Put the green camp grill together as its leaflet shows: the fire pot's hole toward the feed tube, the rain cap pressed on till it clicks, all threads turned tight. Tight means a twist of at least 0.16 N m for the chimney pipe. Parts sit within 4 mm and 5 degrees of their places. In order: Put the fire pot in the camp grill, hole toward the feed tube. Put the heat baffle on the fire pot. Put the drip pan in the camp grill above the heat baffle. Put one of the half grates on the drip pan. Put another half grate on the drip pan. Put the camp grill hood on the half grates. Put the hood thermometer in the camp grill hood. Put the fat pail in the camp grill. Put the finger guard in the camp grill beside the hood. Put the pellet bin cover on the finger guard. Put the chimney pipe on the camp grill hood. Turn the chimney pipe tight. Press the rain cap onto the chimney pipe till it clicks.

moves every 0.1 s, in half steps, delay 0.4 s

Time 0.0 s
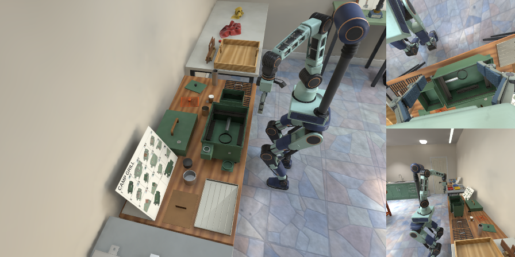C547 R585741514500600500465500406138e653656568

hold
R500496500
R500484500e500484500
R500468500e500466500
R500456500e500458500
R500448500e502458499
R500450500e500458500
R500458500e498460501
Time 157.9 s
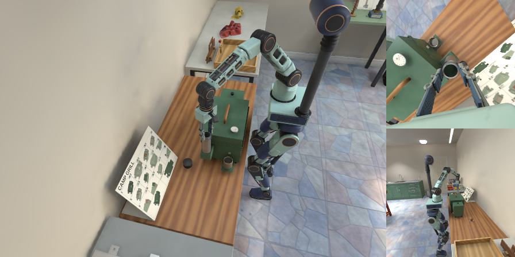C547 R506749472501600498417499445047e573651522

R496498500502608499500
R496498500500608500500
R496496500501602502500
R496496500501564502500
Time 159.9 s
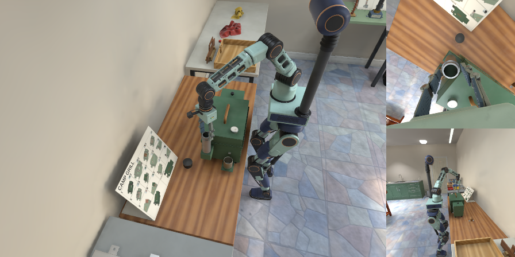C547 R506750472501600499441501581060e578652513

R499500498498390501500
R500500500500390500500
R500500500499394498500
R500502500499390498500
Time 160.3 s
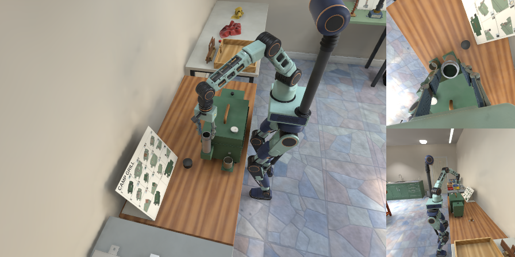C547 R506749472501600499403501525060e575652517

R501502502500390500500
R500500500500392500500
R500500500499392498500
R500500500499392498500
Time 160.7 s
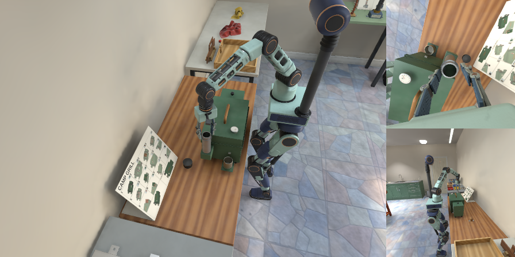C547 R505749472501600499417500445060e572652521

R500500500500392500500
R500500500500390500500
R500502500499392498500
R500502500499392498500
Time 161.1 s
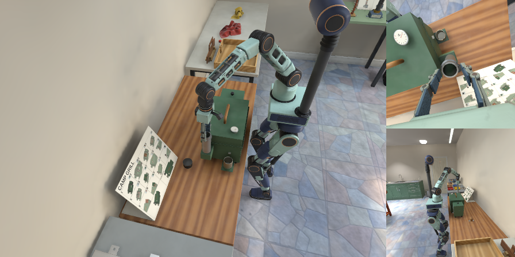C547 R505749472501600499484500401060e569653525

R500500500498390501500
R500500500498390501500
R500500500499390498500e478514525
R499502498499392498500
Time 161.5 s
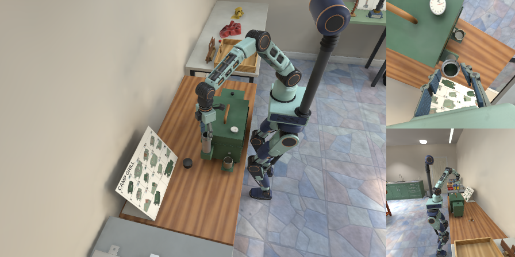C547 R505749472501600499562499421060e566654529

R499500498500392500500
R502500499500390500500
R500500500500390500500
R498502501498392501500
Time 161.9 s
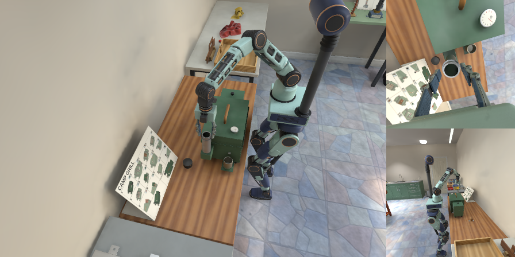C547 R505749472501600499600499493060e562656535

R500502500498392501500
R502500499500390500500
R500500500499392498500e477522521
R500500500499392498500
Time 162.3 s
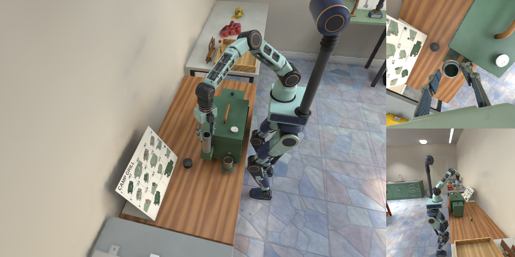C547 R505749472500600499573500568060e559659539

R499502503500390500500
R502502499498390501500
R502500499500394500500
R500500500500410500500
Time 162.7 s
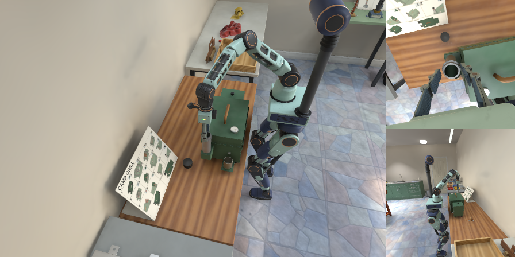C547 R505749472501600499499501600060e554663543

R499500498500450500500e489518509
R500500500500486500500
hold
R500500500500500500460
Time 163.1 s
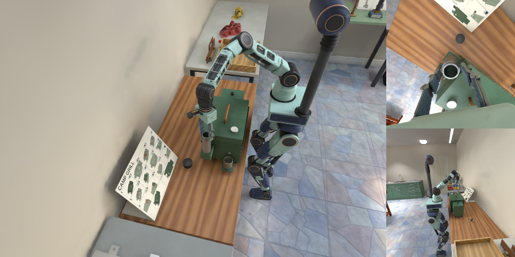C547 R506749472500600499427501568060e551667546

R500500500500500500460
R500500500500502500460
R498500501500502500460
R498500501500500500490
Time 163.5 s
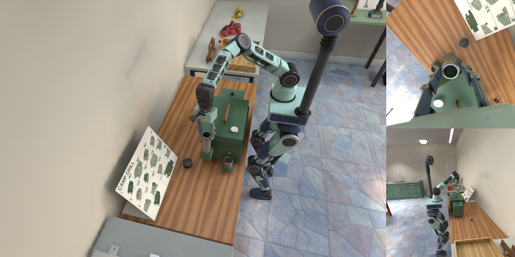C547 R506749472500600499418501557060e550668547

R498500501500500500490
R498500501500500500490
hold
hold
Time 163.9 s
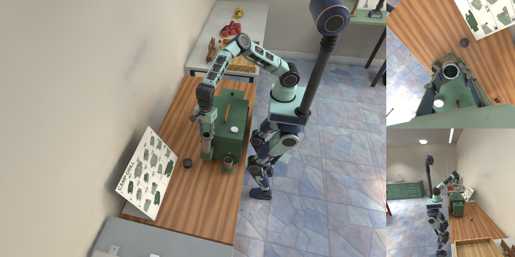C547 R506749472500600499418501558047e550668547

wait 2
R498500501500544500500
R498500501500590500500
R498500501500606500500
R500500500500604500500
R500500500502606499500
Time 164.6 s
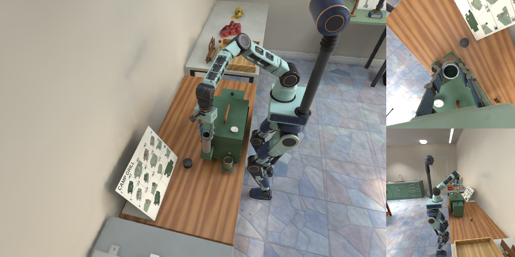C547 R506749472501600499426501568047e551668546

R499500498502606499500
R499500498503604501500
R499500498503606501500
R499500498503606501500
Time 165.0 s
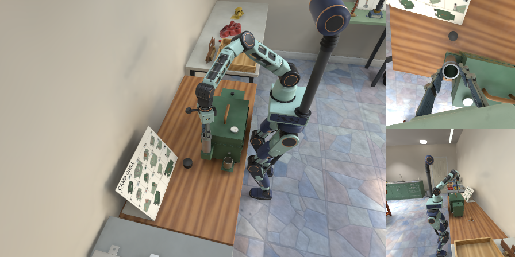C547 R505749472501600499498501600047e555663543

R498500496503606501500
R498500496502604499500
R498500495502606499500e511492480
R498500495502606499500
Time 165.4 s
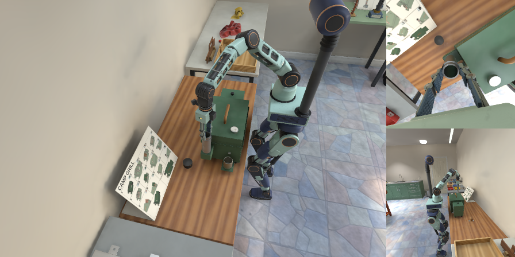C547 R506750473501600498570501571047e559658539

R496500495502606499500
R496500495500604500500
R496498495500604500500
R494498496500606500500
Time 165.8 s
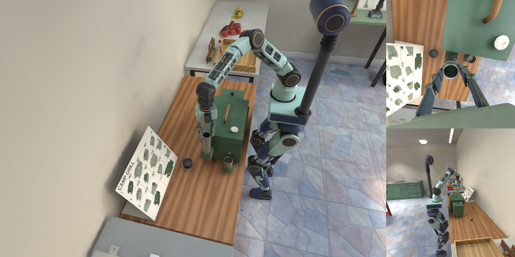C547 R506750473500600499600500498047e563656535

R494498496500604500500
R492498497499606503500
R492498497499604503500
R492498497502606504500
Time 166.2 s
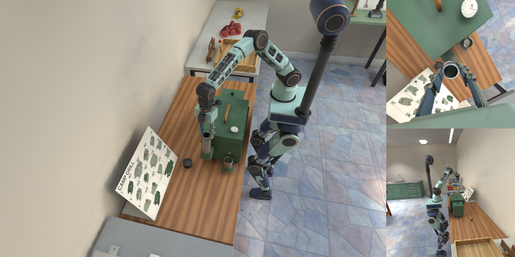C547 R506750472501600500569499427047e566654530

R491498500502606504500
R491498500503606503500
R491498500503604503500
R492498501503604503500
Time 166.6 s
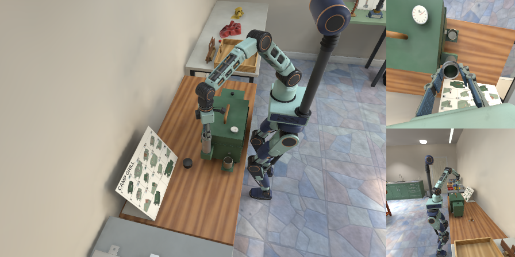C547 R507750472502600499495499400047e569653525

R492498501503606503500
R493498503503608501500
R493498503503604501500
R495496502504606500500
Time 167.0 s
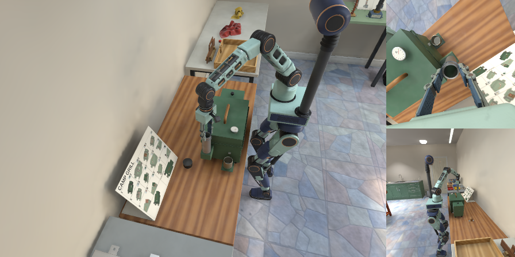C547 R506750472501600498425500434047e572652521

R495496502504606500500
R495496504502606499500e506504484
R497496503500598500500
R497496503500562500500
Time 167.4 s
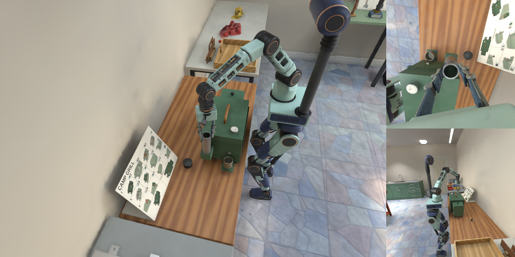C547 R506750471501600498400501508047e576652516

R500500500500482500500
hold
hold
R500500500500496500500
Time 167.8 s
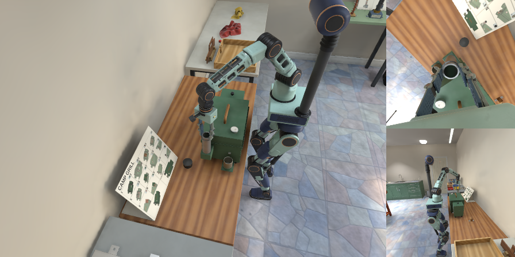C547 R506751472501600499426502567047e577652514

hold
R500500500500500500500
R500500500500508500500
R500500500500518500500
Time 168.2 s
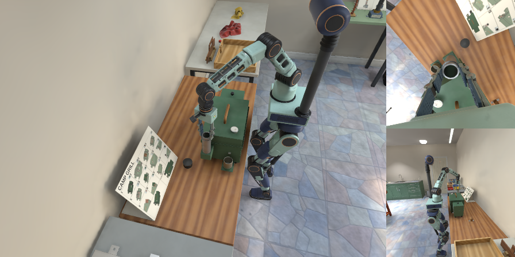C547 R506751472501600499417501555047e577652514

R500500500500524500500
R500500500500522500500
R500500500500514500500
hold
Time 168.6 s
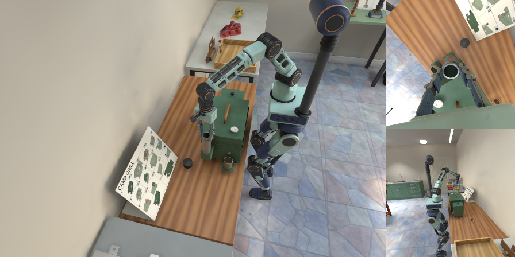C547 R506751472501600499420501560047e577652514

hold
hold
hold
hold
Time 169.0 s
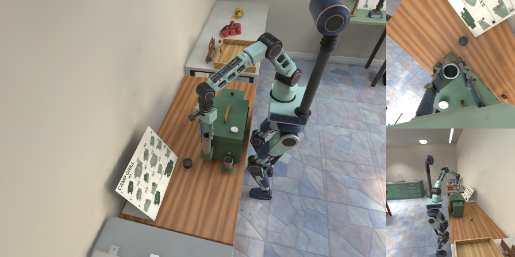C547 R506751472501600499426501567047e577652513

hold
R500500500500502500517
hold
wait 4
R500476500500500500522
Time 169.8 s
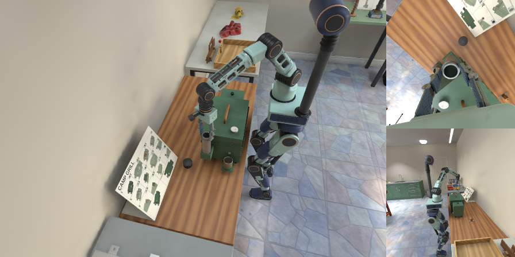C547 R506751472501600499426502568064e577652513

R498454501500496500500
R486454504500474500500
R471470504502450499500
R459482505502438499500
R454490505500436500500
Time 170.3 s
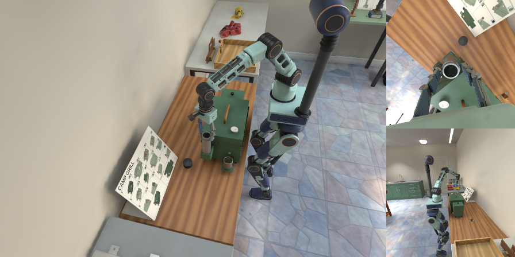C547 R506747472501600499426501567069e578651514

R450494507500432500500
R449500507500432500500
R449506507500432500500
R450508507500434500500
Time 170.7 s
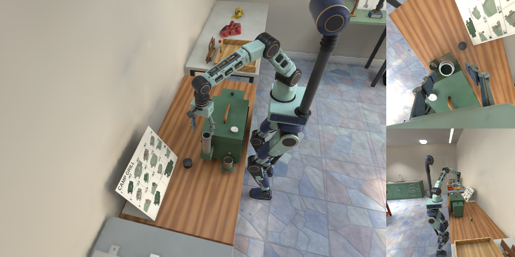C547 R499741472501600499406501535086e572655516

R450514507500434500500
R452522506500436500500
R457534506500436500500
R463550505500440500500
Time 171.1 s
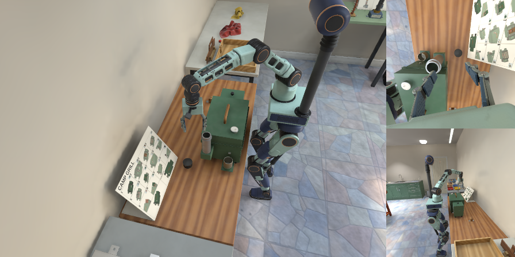C547 R488741474501600500401501484086e562664516

R477578503501460502500
R490604502499480503500
R500616500
R500622500
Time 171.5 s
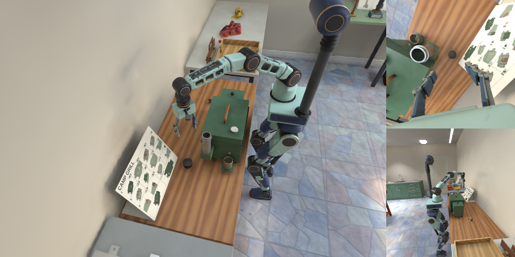C547 R478747476501600500420501440086e554675517

R500624500
R500618500
R502610499
R502606499
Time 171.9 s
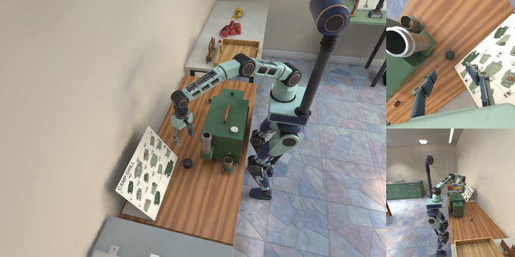C547 R476770476500600500430500429086e550681516

R500584500
R500558500
R500528500
hold
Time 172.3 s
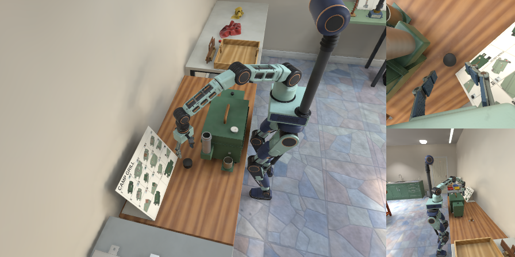C547 R476795476500600500429500429086e546693514

hold
hold
hold
hold
